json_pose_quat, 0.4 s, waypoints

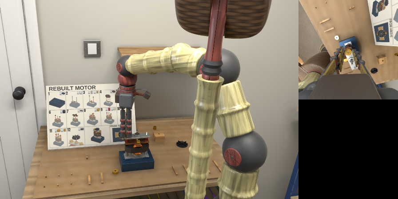R 533 142 181, 0 -1 -100, 87 -50 0, 31. Base. Camera -439 520 766, 83 -40 -39, -42 -91 5
{"arm": {"position": [0.533, 0.142, 0.181], "rotation": [0.003, 0.865, 0.501, -0.003], "gripper": 0.031}, "base": [0.000, 0.000, 0.000]}

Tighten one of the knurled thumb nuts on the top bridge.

{"arm": {"position": [0.533, 0.144, 0.182], "rotation": [0.004, 0.534, 0.845, -0.003]}}
